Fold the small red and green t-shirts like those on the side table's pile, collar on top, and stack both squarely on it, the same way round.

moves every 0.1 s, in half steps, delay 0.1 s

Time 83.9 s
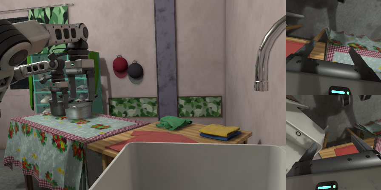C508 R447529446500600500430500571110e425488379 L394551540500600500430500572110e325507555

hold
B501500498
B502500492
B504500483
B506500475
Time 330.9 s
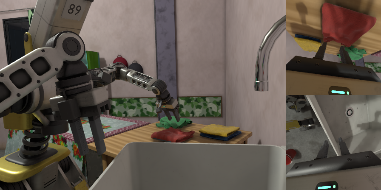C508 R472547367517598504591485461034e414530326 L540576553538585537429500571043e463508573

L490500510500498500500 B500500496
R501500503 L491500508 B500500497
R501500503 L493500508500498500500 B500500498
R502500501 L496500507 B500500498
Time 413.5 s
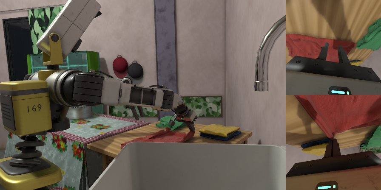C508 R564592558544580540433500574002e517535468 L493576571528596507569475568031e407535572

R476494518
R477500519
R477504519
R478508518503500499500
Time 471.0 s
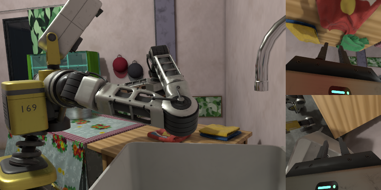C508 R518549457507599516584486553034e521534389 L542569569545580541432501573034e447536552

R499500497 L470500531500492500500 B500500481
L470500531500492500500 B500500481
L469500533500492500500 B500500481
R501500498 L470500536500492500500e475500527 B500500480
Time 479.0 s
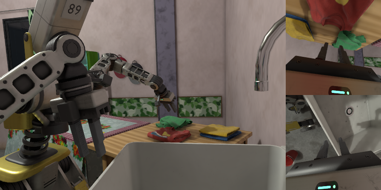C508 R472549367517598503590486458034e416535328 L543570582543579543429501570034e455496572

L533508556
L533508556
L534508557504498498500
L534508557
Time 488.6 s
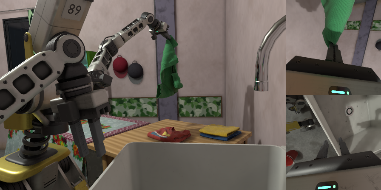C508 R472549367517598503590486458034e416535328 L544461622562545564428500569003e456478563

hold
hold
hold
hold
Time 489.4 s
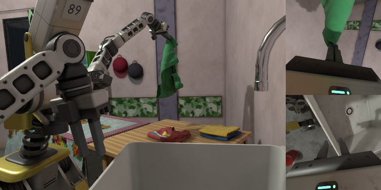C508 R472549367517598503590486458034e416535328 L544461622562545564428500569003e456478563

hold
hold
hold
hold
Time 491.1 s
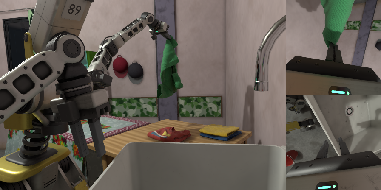C508 R472549367517598503590486458034e416535328 L544462621562546564428500570003e456478563

L461532448504522514500
L465532448503524515500
L465532448503524515500
L464530450503522515500e456520509
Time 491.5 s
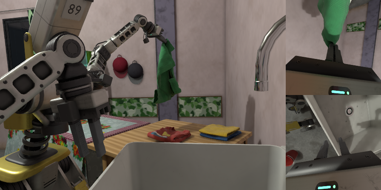C508 R472549367517599503590486458034e416535328 L536468610567550554442491581003e445485568

L463528451503522515500e458516506
L465528452503522515500e463518504
L464528454503524515500e466520503
L464524454503524515500
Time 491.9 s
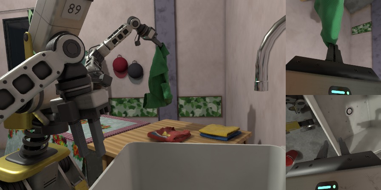C508 R472549367517598503590486458034e416535328 L528475599570556545457483589003e436489569

L463522456503522515500
L465522457504522514500
L464520458504522514500
L464516458503524515500
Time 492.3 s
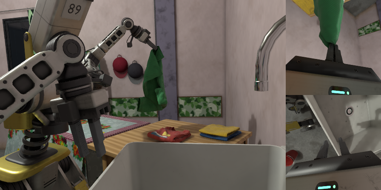C508 R472549367517598503590486458034e416535328 L520480590570562535475477594003e429493570

L463514460505526515500
L463512460508530514500
L462512462510530515500
L460510461510530515500
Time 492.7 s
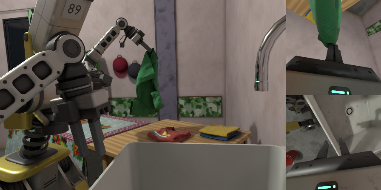C508 R472549367517598503590486458034e416535328 L512483581569568524497470595003e425497570

L460510461510530515500
L460510461509532512500
L459508463509532512500
L459508463510530515500
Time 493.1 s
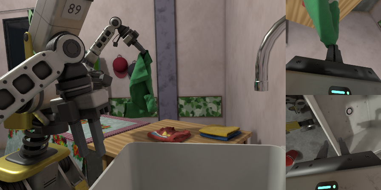C508 R472549367517598503590486458034e416535328 L503485573566573514522464591003e421500570

L461508464510530515500
L463508465508530514500
L465508468508530514500
L467508469510532515500e495498497
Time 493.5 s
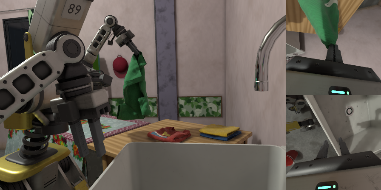C508 R472549367517598503590486458034e416535328 L495487565560580505545461580003e420501569

L469510470510532515500
L469510473509530512500
L473510475509530512500
L475512479510530515500
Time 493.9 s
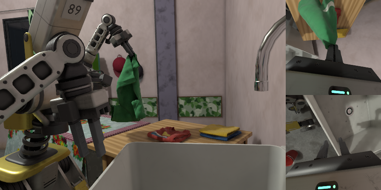C508 R472549367517598503590486458034e416535328 L488489559553585498566461564003e419501569

L479514481509532512500e495496497
L480516482509532508500e483496493
L480516482510532506500e482498492
L482518483511532509500e483498493
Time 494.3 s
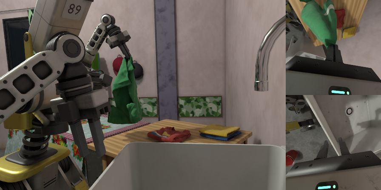C508 R472549367517598503590486458034e416535328 L483492555545589493582462544003e418501569

L482520483511532509500e483498493
L481520485509534508500e483500493
L483522486509534508500e483502493
L485522487510532506500e485504494
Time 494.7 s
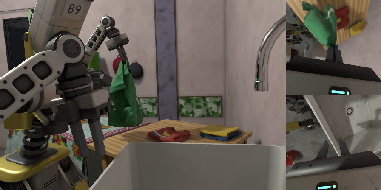C508 R472549367517598503590486458034e416535328 L479497551536593490593466516003e413501567

L486524488510532506500e487504495
L485524489509532508500e489504496
L490526490511532509500e491498495
L492526491512532507500e491500495
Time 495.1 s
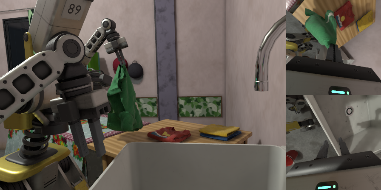C508 R472549367517598503590486458034e416535328 L476502549530595489595469494003e411502566

L492528493510532506500e493502496
L493526496509530508500e496504500
L497516498506518506500e500500500
L498504499
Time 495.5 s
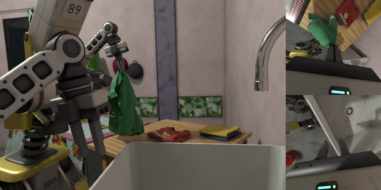C508 R472549367517598503590486458034e416535328 L475507547523597490592476471003e410502565

L498500499500502500500
hold
hold
hold
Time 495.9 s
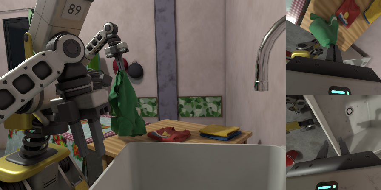C508 R472549367517598503590486458034e416535328 L474508547522597490592476469003e410502565

hold
hold
hold
hold
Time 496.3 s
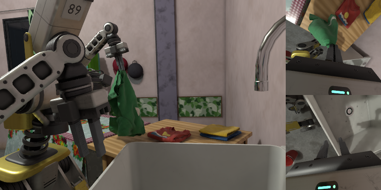C508 R472549367517598503590486458034e416535328 L474508547522597490592476469003e410502565

hold
hold
hold
hold
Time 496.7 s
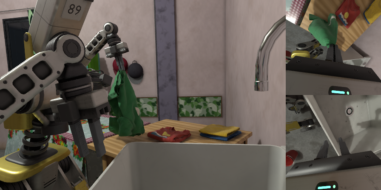C508 R472549367517598503590486458034e416535328 L474508547522597490592476469003e410502565

hold
hold
hold
hold
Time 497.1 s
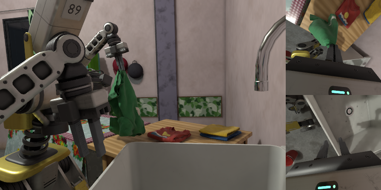C508 R472549367517598503590486458034e416535328 L474508547522597490592476469003e410502565

hold
hold
hold
hold
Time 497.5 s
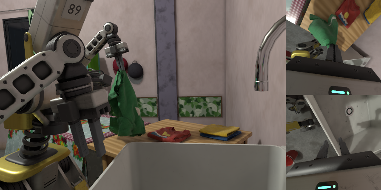C508 R472549367517598503590486458034e416535328 L474508547522597490592476469003e410502565

hold
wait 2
L506512497
L511526493501502498500
L514534492501504498500
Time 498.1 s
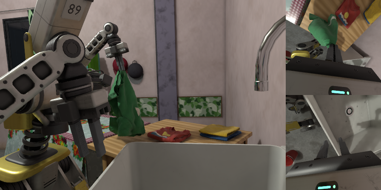C508 R472549367517598503590486458034e416535328 L475509547522597490592476469003e410503566

L515536490503504499500
L516538488502504501500
L517538487500504500500
L518538485
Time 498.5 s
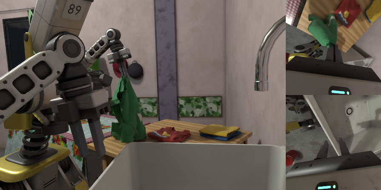C508 R472549367517598503590486458034e416535328 L478516545522597491591476467003e411507567

L519540483501504498500
L522544482502504501500
L522546482
L524548479502502501500
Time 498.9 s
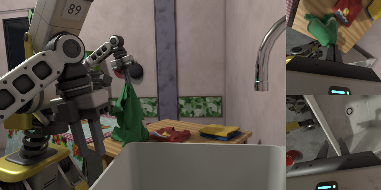C508 R472549367517598503590486458034e416535328 L483527541522597491590476464003e413510569

L526552478502502501500
L528554475501502503500
L529556473501502503500
L532556472502504501500
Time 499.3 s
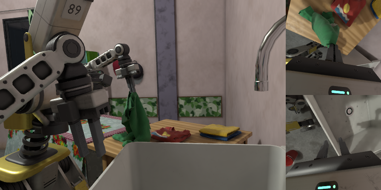C508 R472549367517598503590486458034e416535328 L488537536521597491590478463003e416511570

L532556472
L533554471502502501500
L533554471502502501500
L533552471502502501500
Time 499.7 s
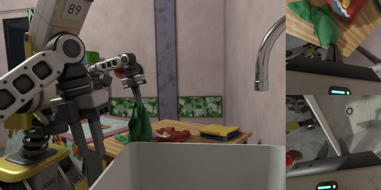C508 R472549367517598503590486458034e416535328 L495549530519598492590479461003e425509573

L533550471502502501500
L536550470502502504500
L537548468502504504500
L537548468502504504500
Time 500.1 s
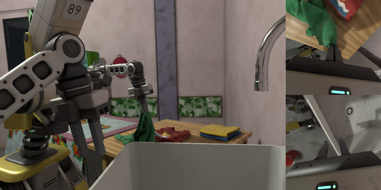C508 R472549367517598503590486458034e416535328 L502561523517598493590481460003e439507575

L538546466502502504500
L541546466501502505500
L541546466501504505500
L539544465502504504500
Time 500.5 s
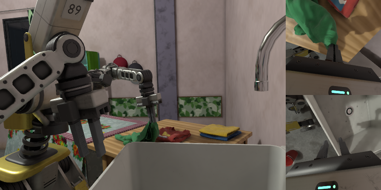C508 R472549367517598503590486458034e416535328 L511571516514599494589485458003e457510574

L538540466502502504500
L537536468502502504500
L535534467502502504500
L532532468502502504500
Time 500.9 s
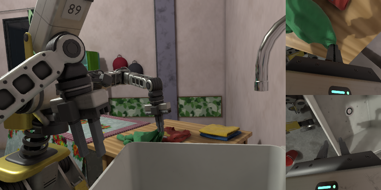C508 R472549367517598503590486458034e416535328 L520581508510599496589489455003e477519569

L533528471501502503500
L532526472501500503500
L531524474501500503500
L529522473501500503500
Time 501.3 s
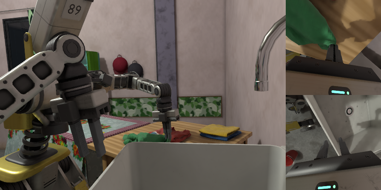C508 R472549367517598503590486458034e416535328 L526587502508600497589492455003e484524565

L529522473501500503500
L528520475502500504500
L525516477e528514475
L513508485e519500483
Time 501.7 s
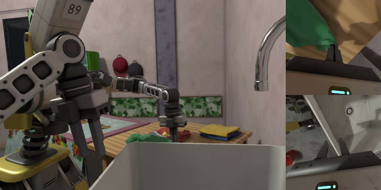C508 R472549367517598503590486458034e416535328 L533591496505600498589495455003e492529558

L506502494e505500496
Le500502500
hold
hold
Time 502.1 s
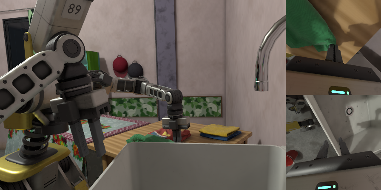C508 R472549367517598503590486458034e416535328 L535593494505600498589495455003e494529556

hold
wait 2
L500502500500502500510
L501504498500500500521
hold
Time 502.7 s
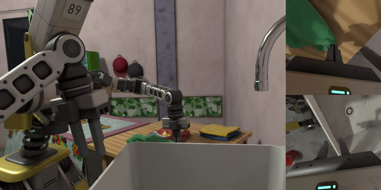C508 R472549367517598503590486458034e416535328 L535593494505600498589495454006e494529556

L501498498500500500503
L503486499503502499500
L504470498503504499503
L504454498504506498500
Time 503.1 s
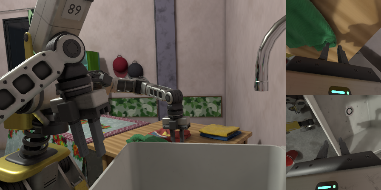C508 R472549367517598503590486458034e416535328 L535592494505600499589495454027e495529556

L503442502504504498503
L505444503504504498500
L504454505504504498510
L505468512507506495500
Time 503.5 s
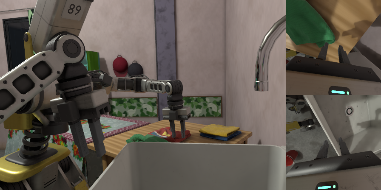C508 R472549367517598503590486458034e416535328 L536581494507600501587495451033e495527556

L502480524511508493509
L501488542513508494500
L499488557513508494510
L496488571514510492500
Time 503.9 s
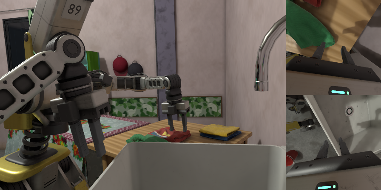C508 R472549367517598503590486458034e416535328 L536575499511599508584495446052e494525557

L494490582514508492509
L495492592513508494500
L493492595515508495509
L494492598514508492500
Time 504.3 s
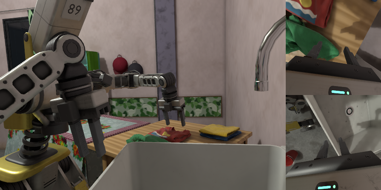C508 R472549367517598503590486458034e416535328 L536573517518597517580496440071e483521566

L494494598514508492510
L493494595513508494500
L495496589513508494509e439480518
L498498580516508493500
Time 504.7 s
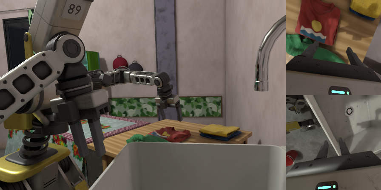C508 R472549367517598503590486458034e416535328 L534572538524594525576498435090e468514572

L499498569513508494504
L498498559509508496500
L499500550505506496504
L500500544505506496500
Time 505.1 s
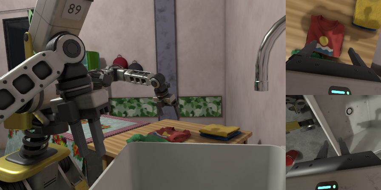C508 R472549367517598503590486458034e416535328 L534571554530590531572500430103e457511575

L502500540505504496503
L504500537502504497500
L503500532502504497500
L501500519
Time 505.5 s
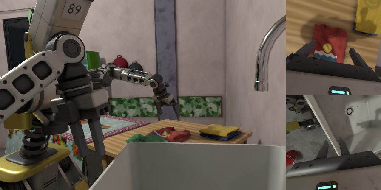C508 R472549367517598503590486458034e416535328 L535571563534588532569500427110e451508575

hold
L500500500500502500500
hold
L500500500500500500500
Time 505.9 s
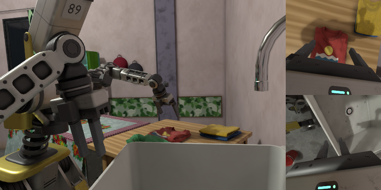C508 R472549367517598503590486458034e416535328 L535571565535588533568500426110e450508575

L502504501
L505522507
L508544514500498500500
L510554515
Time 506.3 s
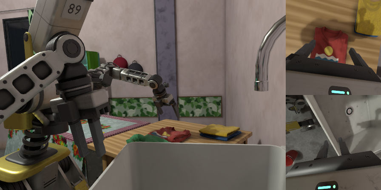C508 R472549367517598503590486458034e416535328 L535573566535588533568500427110e451508575

L508552514500498500500e516512500
L507546511
L507542508500498500500
L503540506
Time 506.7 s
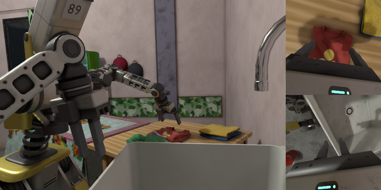C508 R472549367517598503590486458034e416535328 L537584569535588533569500428110e455510575

L504538505
L502536504
L502534504
L501530503
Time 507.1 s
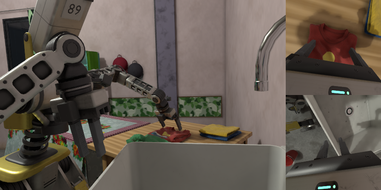C508 R472549367517598503590486458034e416535328 L538593570534588533569500428110e459512574

L503526499
L502516501
hold
hold
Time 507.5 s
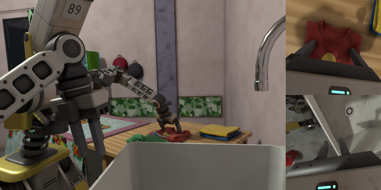C508 R472549367517598503590486458034e416535328 L538598570534588534570500428110e462513574

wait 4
L500502500
hold
hold
hold
L500502500
hold
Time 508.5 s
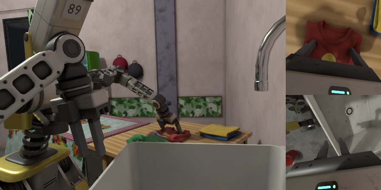C508 R472549367517598503590486458034e416535328 L538598570534588533570500428110e462513574

hold
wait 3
L502502504500498500500
L505502507
L507502511
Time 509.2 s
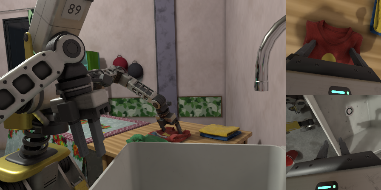C508 R472549367517598503590486458034e416535328 L539599570534588534570500428110e462513574

L508500514
L510500515
L511502518
L512504519
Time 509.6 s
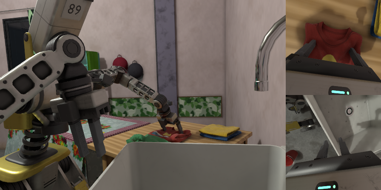C508 R472549367517598503590486458034e416535328 L540599573534588534570500429110e463513574

L514504520500498500500
L515504522
L516504525
L516504528
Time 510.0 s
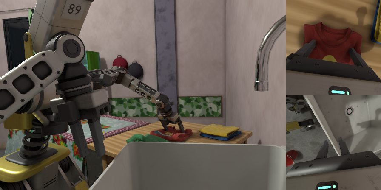C508 R472549367517598503590486458034e416535328 L543600577534588534571500429110e465514573

L518506529500498500500
L520504530
L520502530
L511502520
